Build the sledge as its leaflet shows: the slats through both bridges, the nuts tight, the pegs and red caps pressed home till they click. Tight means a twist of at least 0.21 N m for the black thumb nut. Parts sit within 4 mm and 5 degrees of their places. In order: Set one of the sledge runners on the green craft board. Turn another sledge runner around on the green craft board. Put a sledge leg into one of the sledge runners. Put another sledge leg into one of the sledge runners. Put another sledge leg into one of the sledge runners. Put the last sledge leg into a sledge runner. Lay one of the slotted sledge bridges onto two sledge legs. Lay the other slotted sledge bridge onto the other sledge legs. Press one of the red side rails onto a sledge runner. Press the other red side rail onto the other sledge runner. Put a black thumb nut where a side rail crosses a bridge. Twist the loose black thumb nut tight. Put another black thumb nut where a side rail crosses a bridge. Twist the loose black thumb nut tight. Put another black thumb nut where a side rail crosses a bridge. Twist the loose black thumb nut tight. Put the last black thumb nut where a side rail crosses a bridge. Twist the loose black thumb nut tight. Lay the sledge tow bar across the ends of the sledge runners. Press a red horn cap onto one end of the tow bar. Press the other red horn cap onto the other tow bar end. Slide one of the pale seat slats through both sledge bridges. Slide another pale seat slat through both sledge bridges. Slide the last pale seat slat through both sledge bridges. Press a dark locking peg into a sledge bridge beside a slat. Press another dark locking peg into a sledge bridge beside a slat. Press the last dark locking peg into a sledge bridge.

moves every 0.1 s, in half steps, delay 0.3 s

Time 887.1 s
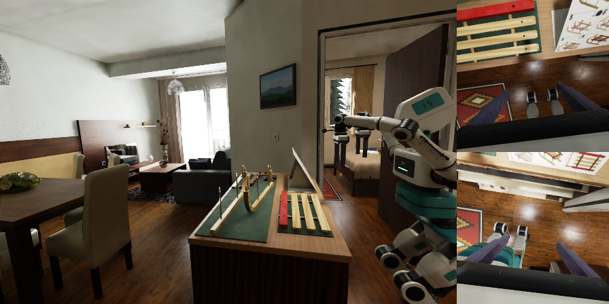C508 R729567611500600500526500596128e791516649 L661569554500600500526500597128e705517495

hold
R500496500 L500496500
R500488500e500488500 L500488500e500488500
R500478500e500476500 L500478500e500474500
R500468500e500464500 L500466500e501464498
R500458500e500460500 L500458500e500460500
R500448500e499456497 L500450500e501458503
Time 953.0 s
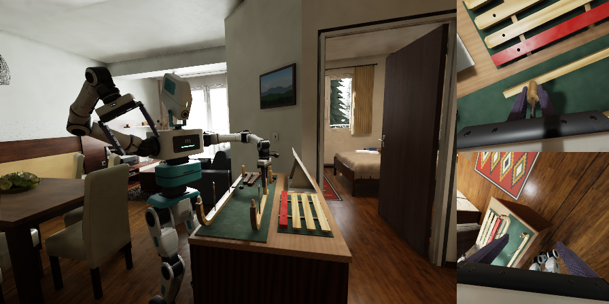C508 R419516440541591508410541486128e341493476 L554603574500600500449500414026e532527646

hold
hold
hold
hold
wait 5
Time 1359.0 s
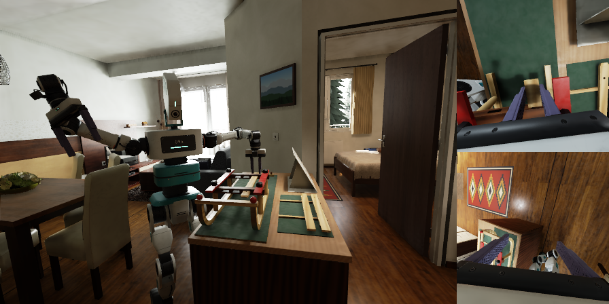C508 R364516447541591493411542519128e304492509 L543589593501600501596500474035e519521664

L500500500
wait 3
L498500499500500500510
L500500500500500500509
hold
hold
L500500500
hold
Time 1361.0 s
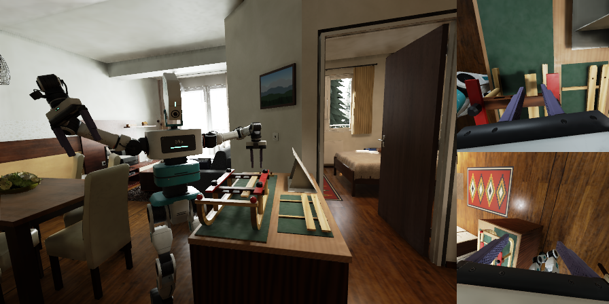C508 R363517447541591493411542519128e304492509 L544575591499600500598501483044e522522661

L522488469499464502500
L522492469499462502500
L524496470500462500500
L524500472500464500500
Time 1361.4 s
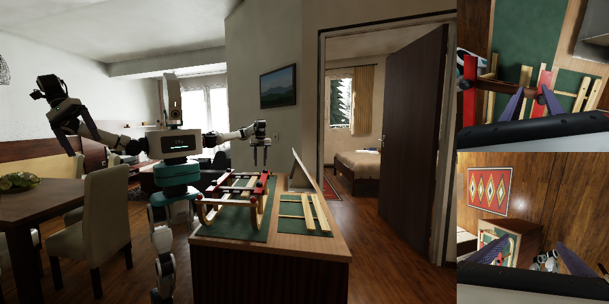C508 R364517447541591493411542519128e304492509 L549571585497600500599503510047e529522654

L522500471499464502500
L522500469499462502500
L524502470500462500500
L524504470498464499500
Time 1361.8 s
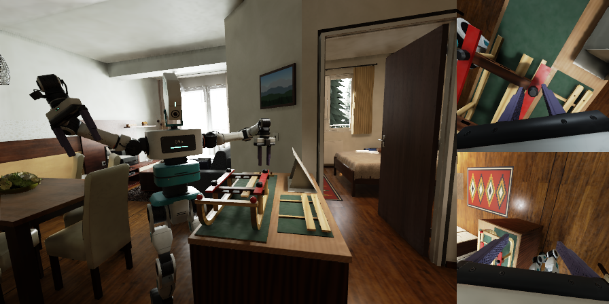C508 R364517447541591493411542519128e304492509 L554570578496600499592504539047e534524647

L524506470497464501500
L524512470497464501500
L524520470498464499500
L522524469498462499500
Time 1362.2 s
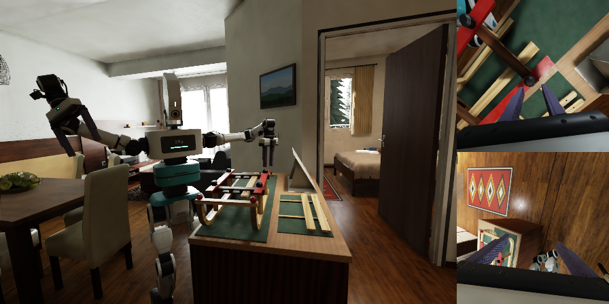C508 R364517447541591493411542519128e304492509 L560570572495600497577506563047e537525641

L522526469497462501500
L524526470497464501500
L524526472498464499500
L524526470498462499500
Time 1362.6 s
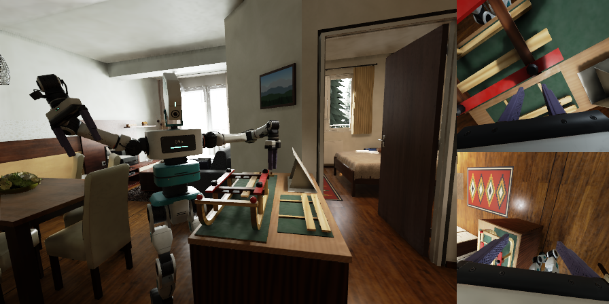C508 R364517447541591493411542519128e304492509 L565574565495600495556507583047e540527635

L524528470498462499500
L524528470498464499500e509502480
L524524472498466499500
L514512483498478499500
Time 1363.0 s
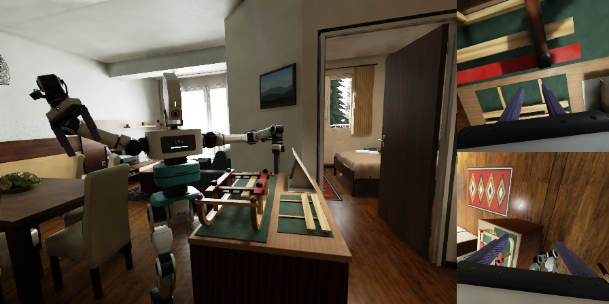C508 R363516447541591493411542519128e304492509 L571581557496600492526509596047e542529629

hold
L500500500
hold
L503502497500498500500
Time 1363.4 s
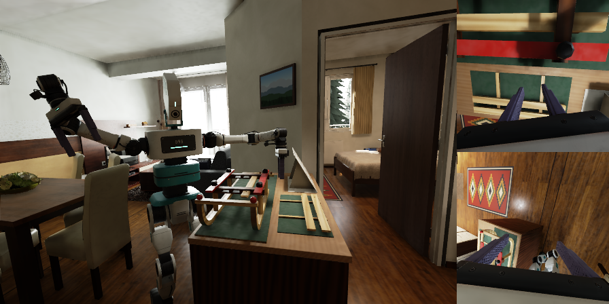C508 R364517447541591493411542519128e304492509 L575585553498600490507510599047e543530626

L511512487498484499500
L520522477498470499500
L524526472500464500500
L525526468498464499500
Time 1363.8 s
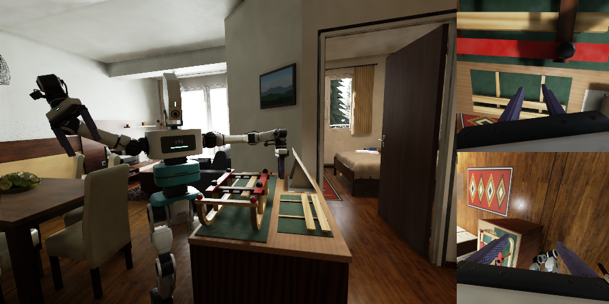C508 R364516447541591493411542519128e304492509 L575585553498599490506510599047e543530626

L524526470498462499500
L526526472499462497500
L526528472499464497500
L524528470496464499500
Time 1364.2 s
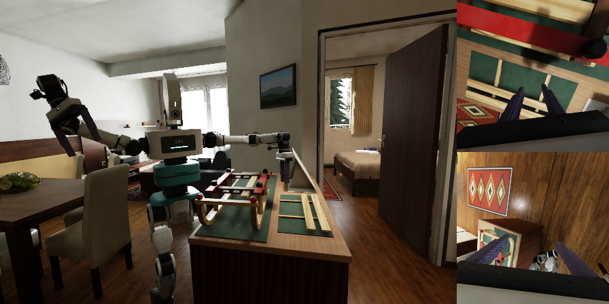C508 R364517447541591493411542519128e304492509 L580590547501599489481511597047e544532620

L524526470499462497500
L526526472499462497500
L526526472499462497500
L526526471499464497500
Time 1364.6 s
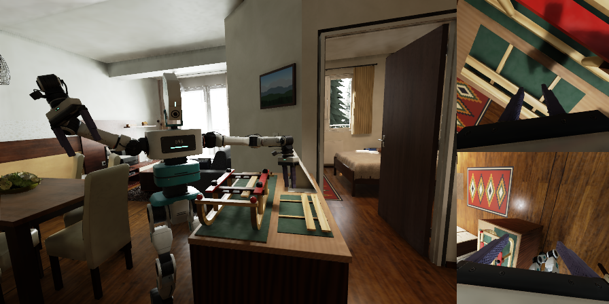C508 R364517447541591493411542519128e304492509 L586597539505599488450513586047e544535611

L526526471499464497500
L526526472499462497500
L524526472499462497500
L524526472499464497500
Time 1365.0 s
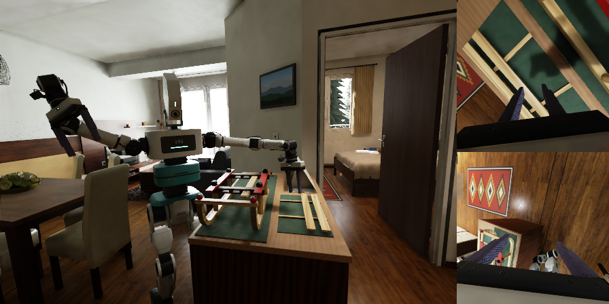C508 R364516447541591493411542519128e304492509 L591602534509599490431514571047e544537604

L526526471499464496500
L526524472499466496500
L517518480499474497500
L512512489499482497500
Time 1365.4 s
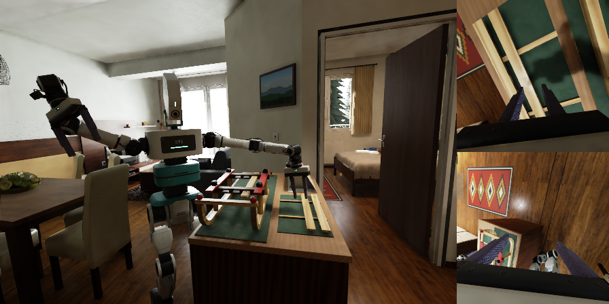C508 R364516447541591493411542519128e304492509 L597609527513599492412515545047e542540590

L508506494501490498500
L503504497
hold
L500500500500500500500
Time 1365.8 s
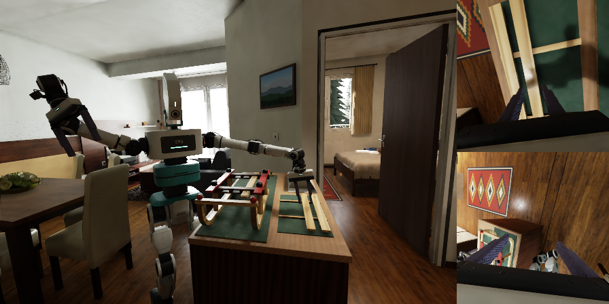C508 R364517447541591493411542519128e304492509 L600613523516599494406517529047e540541583

hold
hold
hold
L504516499
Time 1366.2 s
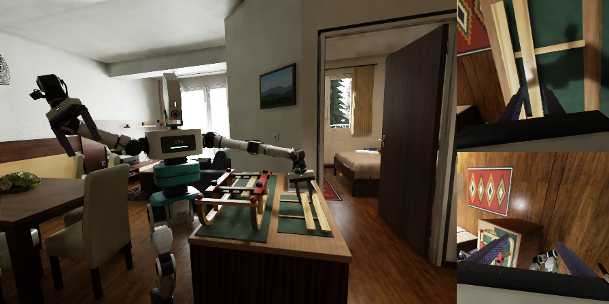C508 R364516447541591493411542519128e304492509 L601613523516599495405517527047e540541582

L506532500499498497500
L504538499
L502532501
L500518500
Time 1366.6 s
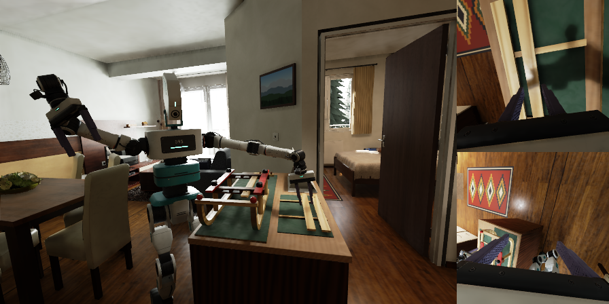C508 R363516447541591493411542519128e304492509 L601615523516599495405517527047e539541581

hold
hold
hold
L500504500
